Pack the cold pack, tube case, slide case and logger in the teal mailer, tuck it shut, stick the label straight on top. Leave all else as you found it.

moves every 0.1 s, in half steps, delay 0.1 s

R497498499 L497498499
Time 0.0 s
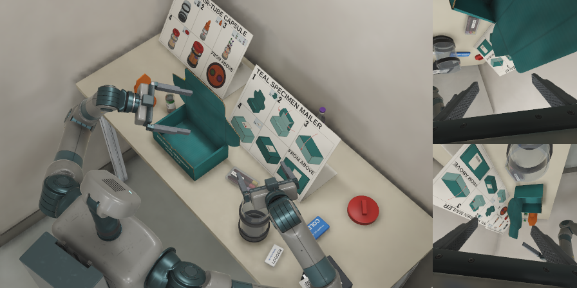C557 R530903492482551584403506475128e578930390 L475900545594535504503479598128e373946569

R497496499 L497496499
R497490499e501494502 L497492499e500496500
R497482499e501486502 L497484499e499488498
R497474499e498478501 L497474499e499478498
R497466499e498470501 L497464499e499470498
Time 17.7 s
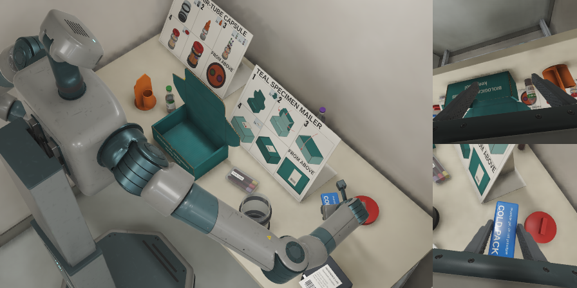C557 R593959487495587549599500510057e539864402 L423966563566564539450499586128e303891560

hold
hold
hold
R479472492
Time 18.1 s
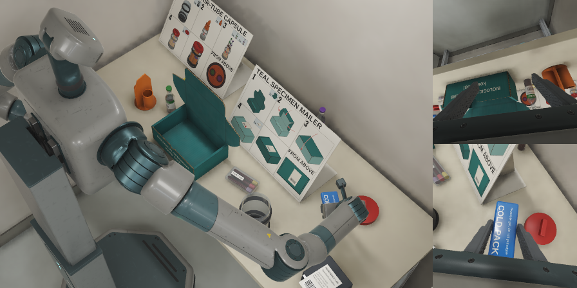C557 R593959488495587549599500510057e539864403 L423967564566564539450500586128e303891560

R456446489
R432420484
R413408486
R398404491501498502500
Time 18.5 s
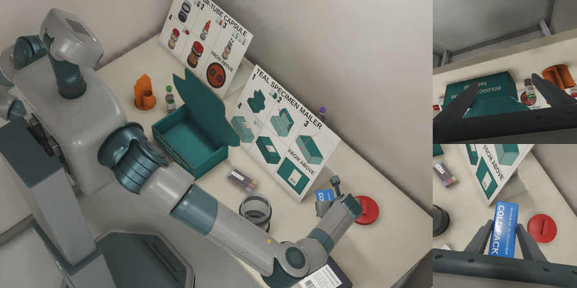C557 R586950486496587549600499510057e538859395 L423966564566564539450499586128e303891560

R391406500
R384414510
R376424521
R371436531501498502500
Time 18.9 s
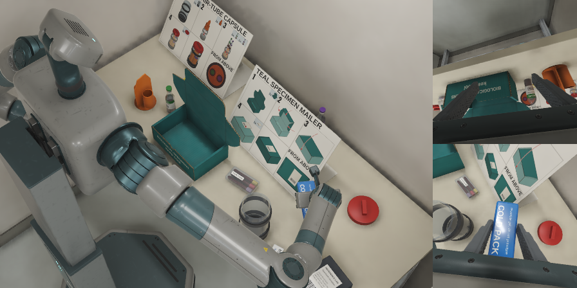C557 R565934486496587548599499510057e535845381 L423966564566564539450499586128e303891560

R367446539
R368458547
R369468555501498502500
R369480563
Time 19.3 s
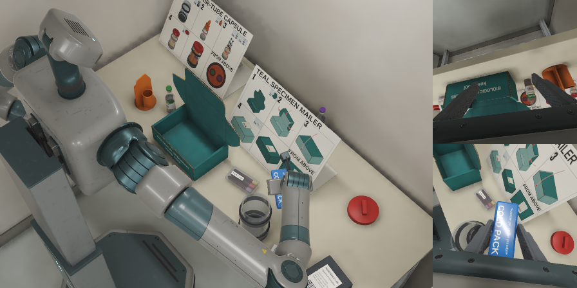C557 R543926494495587548599499511057e535845380 L423966564566564539450499586128e303891560

R372488567e510556549
R373498570
R377502575
R380510579
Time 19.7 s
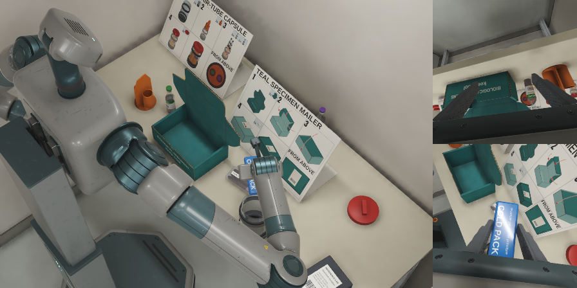C557 R525926504495587548599500511057e536853387 L423966564566564539450499586128e303891560

R384516584
R387524587
R392528589
R397534592
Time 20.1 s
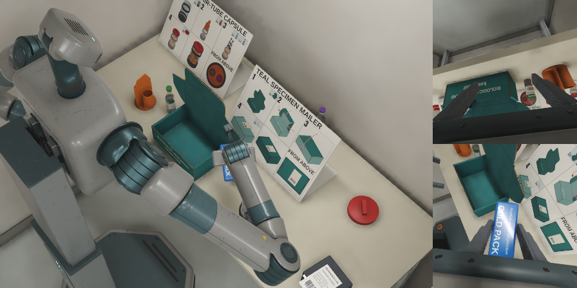C557 R505929519495587548599500511057e535871403 L423967564566564539450499586128e303891560

R400538595
R405542596
R410546598e447578622
R414550599e444568619
